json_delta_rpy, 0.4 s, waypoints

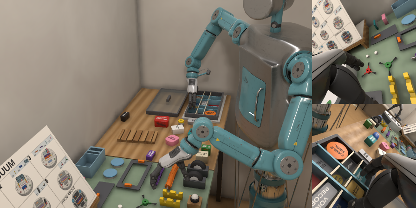R 214 -479 829, -3 1 -100, 44 90 0, 59, tips 15 11 125, 24 83 126, 7 87 125. L 524 239 907, 0 0 -100, -100 0 0, 96, tips 15 12 123, 21 -106 124, 4 -106 125. Base. Camera 758 1203 1668, -18 -89 -43, -98 21 -3

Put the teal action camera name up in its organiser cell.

{"right": {"position": {"x": 1.7, "y": 5.0, "z": 12.5}, "rotation": {"roll": 0.0, "pitch": 0.0, "yaw": 1.8}, "grip": 0.65, "thumb": {"thumb_x": 0.1, "thumb_y": -3.0, "thumb_z": -0.1}, "index": {"index_x": 0.0, "index_y": 2.5, "index_z": -0.1}, "middle": {"middle_x": 0.0, "middle_y": -0.5, "middle_z": 0.1}}, "base": {"forward": 0.0, "left": 0.1, "turn_left": 0.0}}
